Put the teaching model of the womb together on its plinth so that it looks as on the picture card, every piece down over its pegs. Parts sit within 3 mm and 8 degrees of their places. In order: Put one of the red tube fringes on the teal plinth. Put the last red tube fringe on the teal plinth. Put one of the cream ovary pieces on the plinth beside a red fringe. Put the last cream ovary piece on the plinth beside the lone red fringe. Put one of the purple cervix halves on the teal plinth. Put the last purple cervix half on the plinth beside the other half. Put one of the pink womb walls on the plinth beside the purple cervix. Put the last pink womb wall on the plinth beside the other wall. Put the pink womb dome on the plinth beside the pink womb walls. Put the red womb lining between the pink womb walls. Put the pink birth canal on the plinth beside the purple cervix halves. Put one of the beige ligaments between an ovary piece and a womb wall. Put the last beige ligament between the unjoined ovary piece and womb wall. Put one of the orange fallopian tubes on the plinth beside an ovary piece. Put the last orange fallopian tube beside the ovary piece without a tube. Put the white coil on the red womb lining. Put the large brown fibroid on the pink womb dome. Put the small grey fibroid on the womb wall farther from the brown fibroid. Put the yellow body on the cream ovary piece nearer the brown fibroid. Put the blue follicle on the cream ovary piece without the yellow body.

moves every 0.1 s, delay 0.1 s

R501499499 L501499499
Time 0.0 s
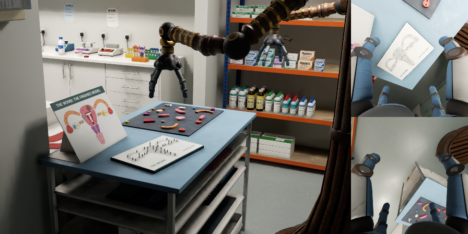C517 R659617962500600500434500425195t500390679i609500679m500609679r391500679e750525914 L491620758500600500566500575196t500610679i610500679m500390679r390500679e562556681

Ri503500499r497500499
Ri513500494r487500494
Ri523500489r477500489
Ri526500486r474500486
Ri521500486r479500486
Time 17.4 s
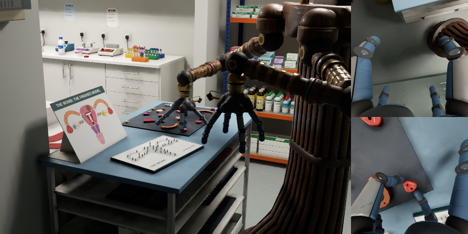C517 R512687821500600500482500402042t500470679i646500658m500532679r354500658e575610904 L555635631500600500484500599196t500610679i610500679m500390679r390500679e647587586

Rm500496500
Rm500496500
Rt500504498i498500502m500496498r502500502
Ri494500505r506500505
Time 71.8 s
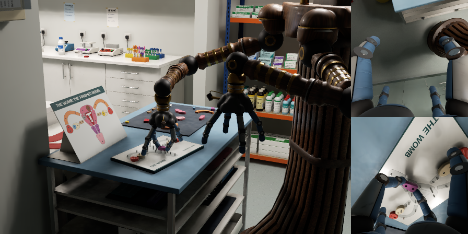C517 R487681730500600500425500567036t500472678i626500672m500528678r374500672e519602829 L555635631500600500484500599196t500610679i610500679m500390679r390500679e647587585

hold
hold
hold
R501499503
hold
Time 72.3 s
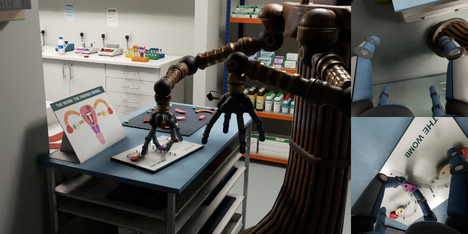C517 R487681730500600500425500567036t500472678i626500672m500528678r374500672e519602829 L556636631500600500484500599196t500610679i610500679m500390679r390500679e647587586

R501499503
hold
hold
hold
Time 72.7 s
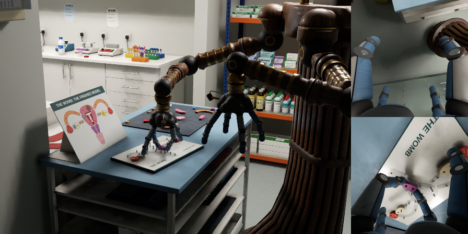C517 R487681730500600500425500567036t500472678i626500672m500528678r374500672e519602830 L555636631500600500484500599196t500610679i610500679m500390679r390500679e647587585

R501500500
hold
R501502501
R501504501
R501506501
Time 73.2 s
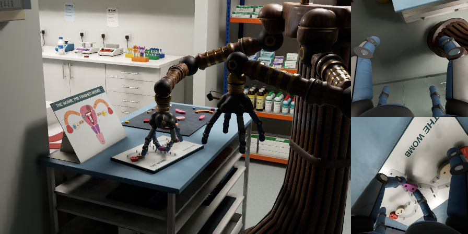C517 R487682730500600500425500567036t500472678i626500672m500528678r374500672e519602829 L555636631500600500484500599196t500610679i610500679m500390679r390500679e647587586

R501506501
R501506501
R501505501
hold
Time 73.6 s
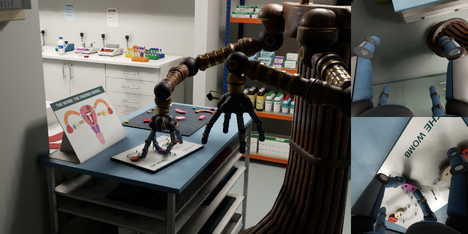C517 R487685730500600500425500567036t500472678i626500672m500528678r374500672e519604829 L555636631500600500484500599196t500610679i610500679m500390679r390500679e647587586

R501500501
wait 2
Rt500502499m499498499
Rt500499500m499500500
Rm500501500
Rt500498500m500502500
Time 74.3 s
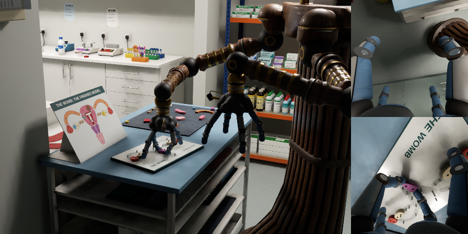C517 R487685730500600500425500566037t500471678i626500672m501528678r374500672e519604829 L555636631500600500484500599196t500610679i610500679m500390679r390500679e647587586

hold
Rm500502500
R501496501m500502500
R501489501m500503501
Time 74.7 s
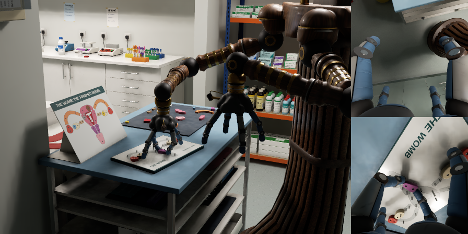C517 R487685730500600500425500566040t500470678i626500672m501529678r374500672e519604829 L556636631500600500484500599196t500610679i610500679m500390679r390500679e647587585

R501482502t500498500i501500499m500503501r499500499e497490502
R501478504t500497500i510500494r490500493e496487502
R505477514500495500500i515500490m499502500r485500490e498489512
R512480531500488500500i514500490r485500490e502490530
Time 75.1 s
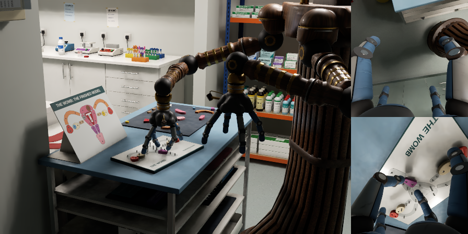C517 R487677731500600500425500566045t500468678i632500668m501532679r369500668e518599833 L555636631500600500484500599196t500610679i610500679m500390679r390500679e647587586

R517486546500484500500i510500492r490500492e507492543
R520492554500481499500r495500495e513495551
R522497558500479499500t500499501i504500497r497500497e517495553
R522499558501478499500e520493554
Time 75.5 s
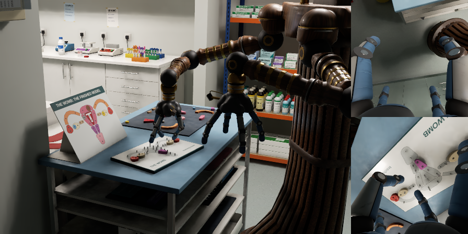C517 R495672751499600499410499544047t500467678i644500659m500533678r359500662e524596856 L556635631500600500484500599196t500610679i610500679m500390679r390500679e647587586

R522500558501478499500r495500496e522492550
R522500558501478498500r495500496e526491551
R522500559501478498500e529489550
R522500559501479499500r499500499e533487550
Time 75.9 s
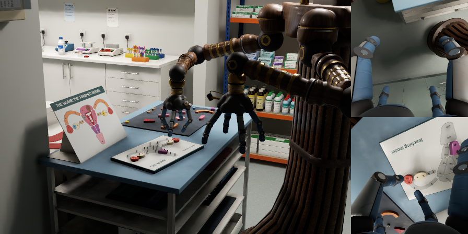C517 R504672776499600499401499511048t500466679i646500658m500533678r355500658e536592879 L556636631500600500484500599196t500610679i610500679m500390679r390500679e647588586

R521500559501479499500r499500499e536486548
R522500559501478499500r498500498e539483546
R522500559500478499500e542480543
R522500558500479499500e545479540
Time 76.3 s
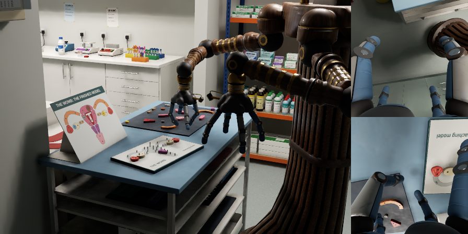C517 R514672802499600500403499477048t500466679i646500658m500533678r356500659e555584901 L556635631500600500484500599196t500610679i610500679m500390679r390500679e647588586

R521500558501479499500
R521500558501479499500
R522500558500479499500
R522499558500479500500e552473525
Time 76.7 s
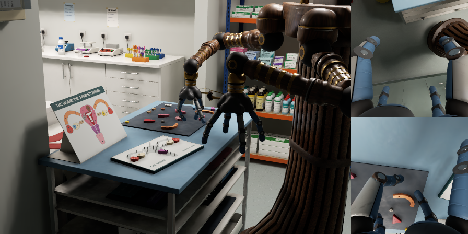C517 R523672828500600499415499447048t500466679i646500658m500533678r356500659e579575916 L556635631500600500484500599196t500610679i610500679m500390679r390500679e647587586

R522499557501479500500
R522500557501479499500
R521500557501478499500
R521499557500478500500
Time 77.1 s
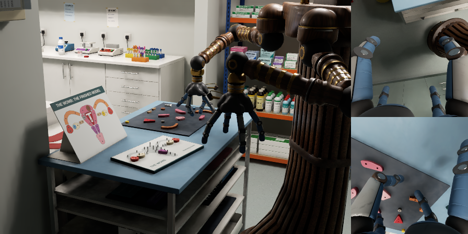C517 R533672853500600500437500422048t500466679i646500658m500533678r356500659e603563924 L556635631500600500484500599196t500610679i610500679m500390679r390500679e647587586

R522499557500479500500e549474506
R522499558501479500500e543474502
R521499556501479500500e540478500
R521500553500480500500e527468496
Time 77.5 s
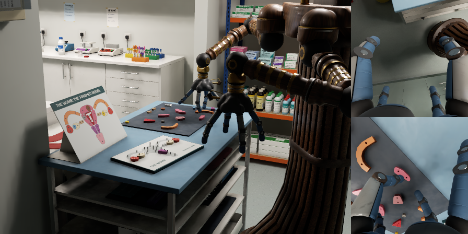C517 R542672878500600500467500406048t500466679i646500658m500533678r356500659e624552926 L556635631500600500484500599196t500610679i610500679m500390679r390500679e647587586

R520500552500480500500e511451492
R520499555501479500500e502446489
R521498557501479500500e500453488
R522499557500479500500e500464489
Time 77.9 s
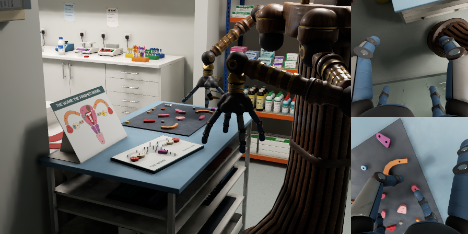C517 R551672902500600500498500400048t500466679i646500658m500533678r356500659e627532921 L555635631500600500484500599196t500610679i610500679m500390679r390500679e647587586

R522502555500479500500e500477492
R520505552500480500500e500489496
R516508543501484500500e499497499
R511510527501490500500e499505502
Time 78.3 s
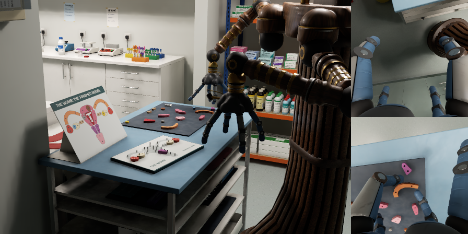C517 R560674926500600499528499404048t500466679i646500658m500533678r356500659e628526919 L556635631500600500484500599196t500610679i610500679m500390679r390500679e647587586

R506509512501495500500e499508503
R503505504e498503501
Re497500500
R501498499500500500500
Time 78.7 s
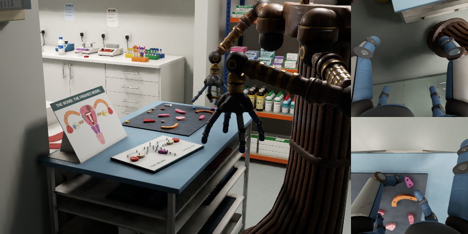C517 R562678932500600500535500406048t500466679i646500658m500533678r356500659e628528920 L555635631500600500484500599196t500610679i610500679m500390679r390500679e647587586

hold
hold
R500505498500503500500
R499511497500505500500
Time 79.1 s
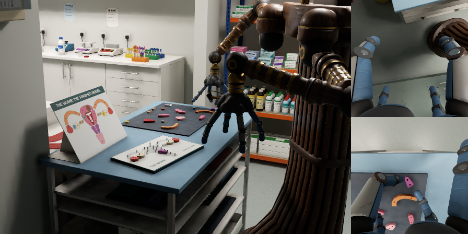C517 R562678931500600500535500406048t500466679i646500658m500533678r356500659e628529920 L555635631500600500484500599196t500610679i610500679m500390679r390500679e647587586

R498517497500505500500
R499519498501503500500e489512504
R501516498501502500500e491509503
R501509499e496507502
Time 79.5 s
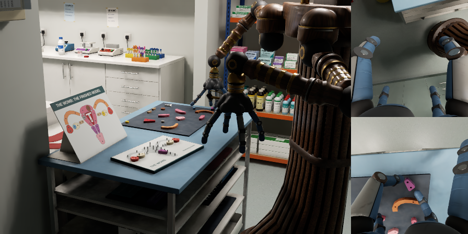C517 R561685930500600500529500404048t500466679i646500658m500533678r356500659e625534922 L555635631500600500484500599196t500610679i610500679m500390679r390500679e647587586

Re498504501
R501500500
R501499500t500504500m500498501r498500498
Rt500506500m500496501
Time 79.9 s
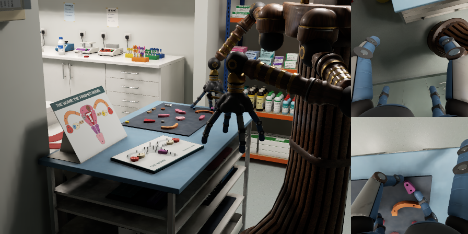C517 R561687930500600500528500404048t500466679i646500658m500533678r356500659e624535922 L555635631500600500484500599196t500610679i610500679m500390679r390500679e647587586

Rm500495500
Rt500503499m500497499r498500498
Rt500504498i497500502m500494497r501500500
Ri495500504m500495498r502500502
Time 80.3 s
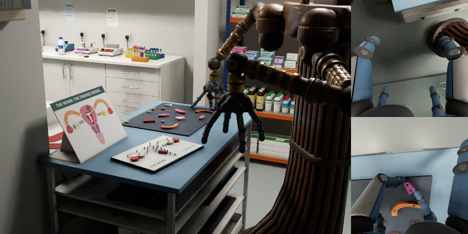C517 R561687930500600500528500404038t500472679i646500658m500530679r357500660e624535922 L555635631500600500484500599196t500610679i610500679m500390679r390500679e647587586

Ri495500504r502500501
Ri492500506r501500500
Ri492500506
hold
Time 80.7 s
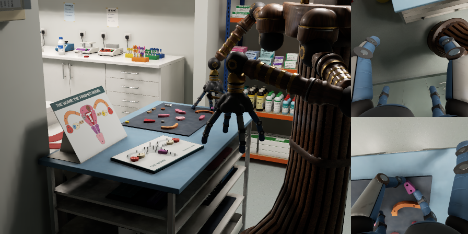C517 R561687930500600500528500404037t500472679i638500664m500529679r365500667e624535922 L555635631500600500484500599196t500610679i610500679m500390679r390500679e647587586

hold
R501499499
R501499498
hold
hold
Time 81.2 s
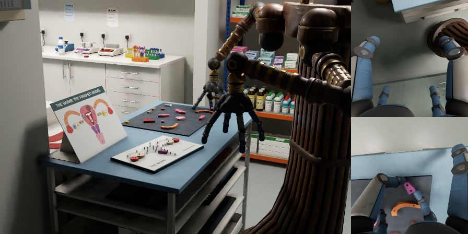C517 R561687930500600500528500404037t500472679i634500667m500529679r367500668e624535922 L555635631500600500484500599196t500610679i610500679m500390679r390500679e647587586

hold
R501492500t500504499i497500502m500494498r496500497
R501484498i495500503r497500498e501487496
R498478491500503500500i494500504e499480494
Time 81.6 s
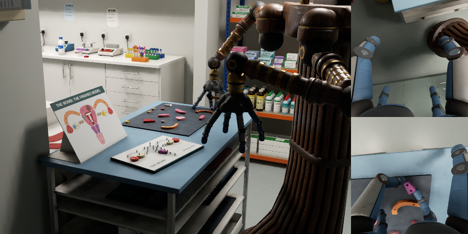C517 R561684930500600500528500404037t500472679i631500669m500529679r366500668e625532921 L555635631500600500484500599196t500610679i610500679m500390679r390500679e647587586

R494475480500506500500t500504498i495500503r498500499e494477492
R488479464500512500500e488481493
R483486450499518500500e488493497
R481493443499520500500i498500501m500494497r501500501e481499499
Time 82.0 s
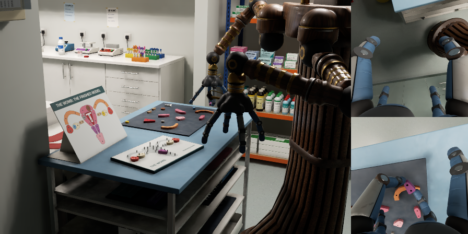C517 R555675915500600500510500401037t500473679i627500671m500529679r365500667e621524919 L555635631500600500484500599196t500610679i610500679m500390679r390500679e647587586

R480498441500520500500e481509503
R480499441500521500500e479516504
R480499441499521500500e471514502
R480499440499521500500e464513500
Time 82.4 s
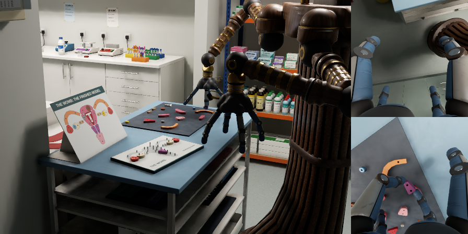C517 R546675889500600500478500402036t500473679i626500672m500529678r366500668e610529920 L555635631500600500484500599196t500610679i610500679m500390679r390500679e647587586

R479500440499521500500e460516498
R480500440499521500500
R480499441500521501500
R480499441500521501500
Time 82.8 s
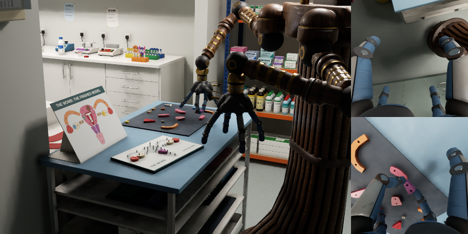C517 R536675863500600500448500415036t500473679i625500672m500529678r366500668e593537918 L555635631500600500484500599196t500610679i610500679m500390679r390500679e647587586

R480500440499521500500e450525487
R480500440499521500500e448524483
R480499441500521500500e448525479
R480499441500521500500e450527477
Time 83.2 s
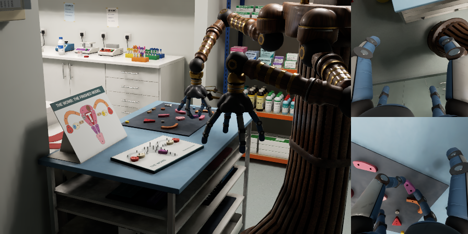C517 R527675836500600500423500436036t500473679i625500672m500529678r366500668e570547911 L555635631500600500484500599196t500610679i610500679m500390679r390500679e647587586

R480500441499520501500e451527472
R480500441499520501500e451524467
R480499441499521500500e452524462
R480499441499521500500e455524459
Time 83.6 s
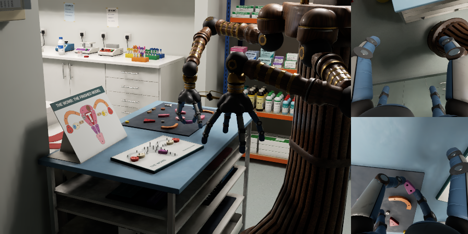C517 R517675810501600500407500464036t500473679i625500672m500529678r366500668e549558897 L555635631500600500484500599196t500610679i610500679m500390679r390500679e647587586

R479499441500521501500e457523456
R480499441500521501500e461520454
R480499441499520501500e464518452
R480500442499520501500e468518451
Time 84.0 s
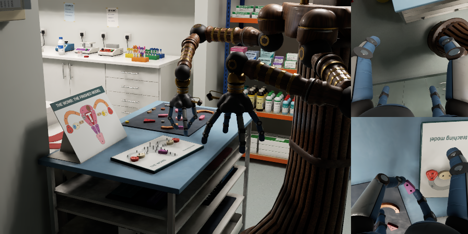C517 R507675783500600500400500495036t500473679i625500672m500529678r366500668e531567877 L555635631500600500484500599196t500610679i610500679m500390679r390500679e647587585

R480499442499521501500e471516449
R480499442499521501500e474517446
R480499442499520501500e477515444
R480501443499520501500e481513445
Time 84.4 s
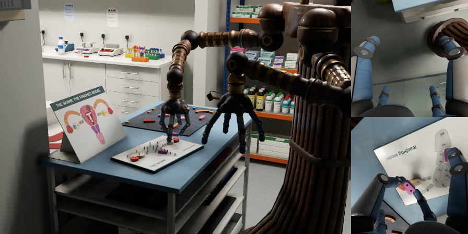C517 R498675757501600500404501528036t500473679i625500672m500529678r366500668e519573854 L555636631500600500484500599196t500610679i610500679m500390679r390500679e647587586

R480502445499520501500e484512444
R484505454499517501500
R488508466499512501500
R493510483499506502500
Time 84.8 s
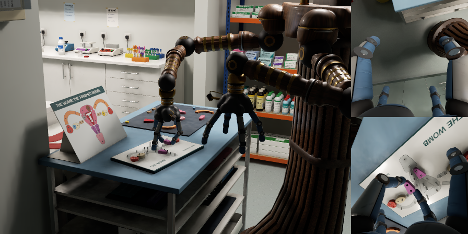C517 R490677735501600500414501551036t500473679i625500672m500529678r366500668e514578833 L555636630500600500484500599196t500610679i610500679m500390679r390500679e647587585

R498511496499502502500
R500507503
hold
hold
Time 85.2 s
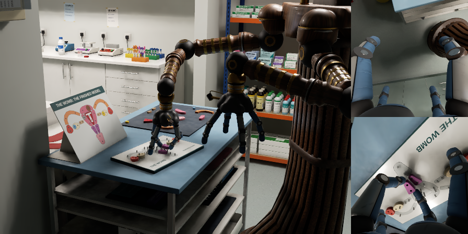C517 R490681734500600500415500553036t500473679i625500672m500529678r366500668e514581832 L556635631500600500484500599196t500610679i610500679m500390679r390500679e647587585

R501500501500500500500
hold
hold
R501500502
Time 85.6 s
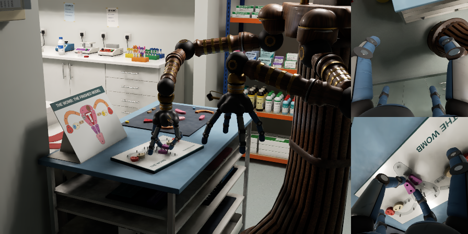C517 R490681734500600500415500553036t500473679i625500672m500529678r366500668e514581832 L555636630500600500484500599196t500610679i610500679m500390679r390500679e647588585

R501502502
R501504501
R501506501
R501506501
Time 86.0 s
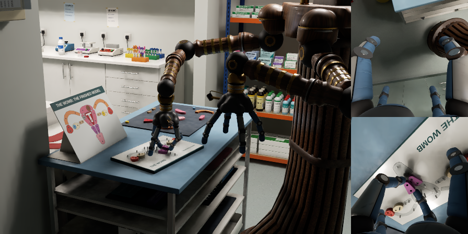C517 R490682734500600500415500553036t500473679i625500672m500529678r366500668e514582832 L556635631500600500484500599196t500610679i610500679m500390679r390500679e647588585

R501506501
R501505501e500502496
Re499498495
hold
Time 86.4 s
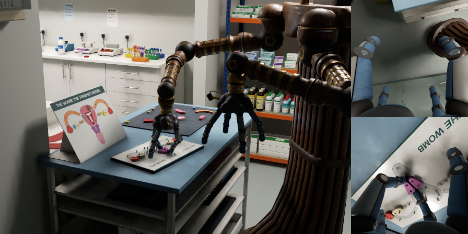C517 R490685734500600500415500553036t500472679i625500672m499528678r366500668e514582831 L556635631500600500484500599196t500610679i610500679m500390679r390500679e647587586

Rm502496499r499500499
hold
Ri501500500m501496499
Rt500501499i501500500m500499499r500500501
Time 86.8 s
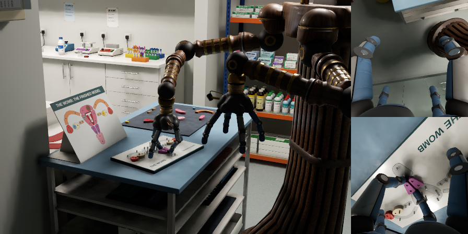C517 R490685734500600500415500553036t500472679i626500672m499528679r366500667e514582831 L556636631500600500484500599196t500610679i610500679m500390679r390500679e647587586

Rt500499500i499500500m500500499
Rt500499500i499500500m500501500
Rt500498500m500503500
Rt500498500
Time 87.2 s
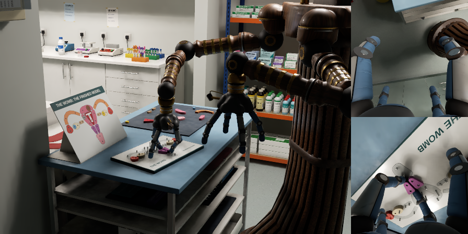C517 R490685734500600500415500553038t500471679i625500672m498529678r369500670e514582831 L556636631500600500484500599196t500610679i610500679m500390679r390500679e647587586

Rt500498500m501503500
Rm501504501
R500499501
R500493501t500499500m501505501
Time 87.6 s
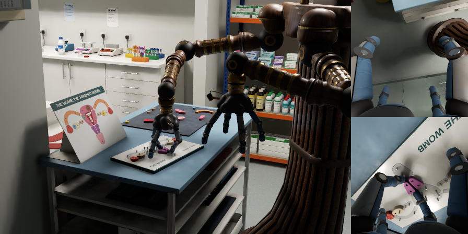C517 R490685734500600500415500553041t500469679i625500672m498529677r370500670e514582831 L556635631500600500484500599196t500610679i610500679m500390679r390500679e647587586

R500485502t500502500i521500486m502504502r484500487
R502478504t500505498i520500486m501495498r485500488
R504476509t500514493i509500494m501479490r491500492
R510479525t500502501i505500496m500497501r494500494e503487524
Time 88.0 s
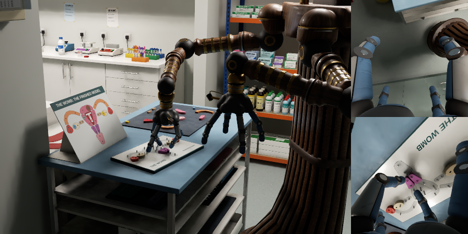C517 R490677736499600500415500553030t500475676i643500660m500525675r359500662e514578834 L555636631500600500484500599196t500610679i610500679m500390679r390500679e647587586

R515484543t500498503i503500497m500502504e507485538
R519490555t500499501i502500499m500500501r495500495
R521495560500499499500t500514493i494500505m500481490r498500499
R522499562t500499501i501500499m500501501r492500493e521495552
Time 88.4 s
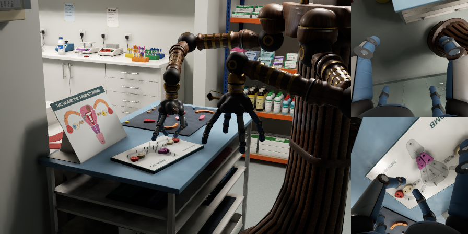C517 R498672758499600499415500552020t500480676i643500660m500519674r360500663e520573857 L556635631500600500484500599196t500610679i610500679m500390679r390500679e647587586

R521500561501499499500r495500496e524490552
R521499561t500491504r496500496e528492551
R522500561501499499500m500505502e532492551
R521500561e535489549
